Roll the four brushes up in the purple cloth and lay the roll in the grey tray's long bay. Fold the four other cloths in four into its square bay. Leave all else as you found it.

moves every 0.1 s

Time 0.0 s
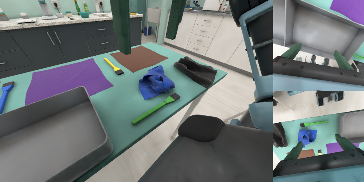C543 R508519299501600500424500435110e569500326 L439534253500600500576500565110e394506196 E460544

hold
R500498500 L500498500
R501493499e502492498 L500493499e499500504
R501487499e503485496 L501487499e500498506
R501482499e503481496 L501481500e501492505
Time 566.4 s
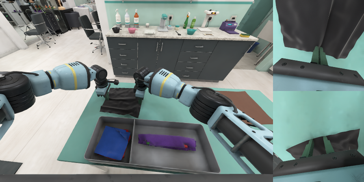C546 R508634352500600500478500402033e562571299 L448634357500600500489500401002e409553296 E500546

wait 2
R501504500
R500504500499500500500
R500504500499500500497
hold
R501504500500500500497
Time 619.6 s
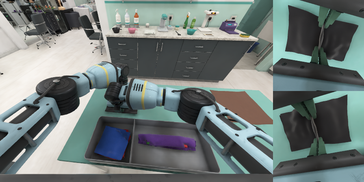C546 R478634334503598521600499491004e548569298 L477634353498598480400500509004e440560300 E500546

R500489500499502500500 L500489499
R499478500 L501479499499501500500
R499471499500501500500 L501472499
R500468499 L500469498
R500469499499499500500 L499469498499499500500
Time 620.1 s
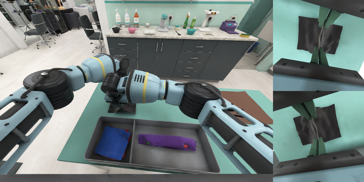C546 R478620333503598520599499489004e549563300 L477620353498598479401500510004e436554301 E500546

R501469499499497500500 L499469498499497500500
R502470498500494500500 L498470498500495500500e491480501
R503475497500491500500 L497474496500491500500
R504481496500488500500 L496480494499488500500
R504488497500485500500 L495488494499486500500
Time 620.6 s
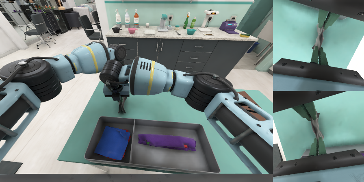C546 R479607332500598520600499505004e553556301 L475607351501598478400500495004e430546301 E500546

R504492497500484500500 L494492495499484500500
R505495497500484500500 L494495494500484500500
R505496497500484500500 L495497494500484500500
R505497497500485500500 L496498494499484500500
R505498498500485500500 L495498494499484500500
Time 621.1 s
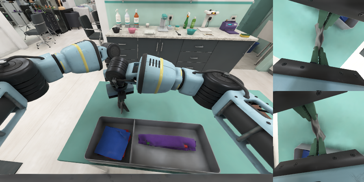C546 R482604330494598519594499534004e559554302 L473605348507598479406500466004e421544299 E500546

R505499498500484500500 L495498494499485500500e483496495
R505499498500484500500 L495498494500485500500e484495496
R504499498500484500500 L496499493500484500500e484497496
R504499498500484500500 L496499493499484500500e485497495
R503500498500484500500 L496500493499484500500
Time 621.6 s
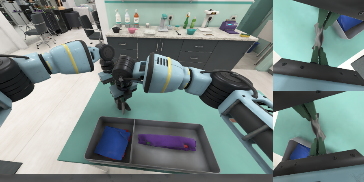C546 R484603329488598517580499560004e564554302 L470604344513598482420500440004e413542297 E500546

R503500498500485500500 L497500493500484500500
R503501498500485500500 L497501492500484500500
R502500498500484500500 L497500491500485499500
R502500498501484499500 L497500491500485499500
R503500498501484499500 L497500491500484500500
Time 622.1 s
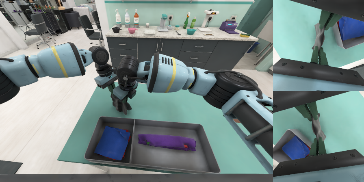C546 R486603328484598513559498581004e568554302 L469604340518598487441501419004e404542294 E500546

R503500498501484500500 L498500491500484500500
R502501498500484500500 L498501490500484500500
R502501499500485500500 L498501489500484500500e487493493
R502500499501485500500 L497500489501485499500e486493492
R502500499501484499500 L498500489501485499500
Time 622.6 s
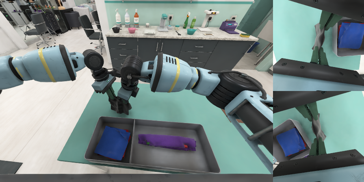C546 R487604327481598509533498594004e571555302 L468604334522597495467502406004e397540290 E500546

R502501499501484499500 L498501489501484500500
R501502499501486500500 L498502490500486500500
R501501499501488500500 L499500492500488500500
R500500499500491500500 L499500493500491500500
R500500500500494500500 L499500495501494500500
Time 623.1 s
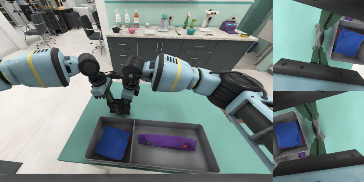C546 R487604327480598506512496599004e571555302 L467604330522597500488503401004e392539287 E500546

R500500500 L500501497500497500500
R500500500500499500500
L500500500
hold
hold
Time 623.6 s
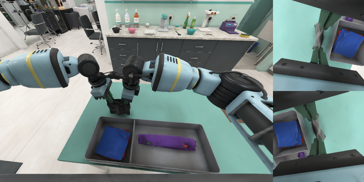C546 R487604327480598506510496599004e571555302 L467604329522598501490503401004e391539287 E500546

hold
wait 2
R500500495 L499501496501499500500
R499501490 L499501491
R498502485500499500500 L498501486
R498503481 L498502482
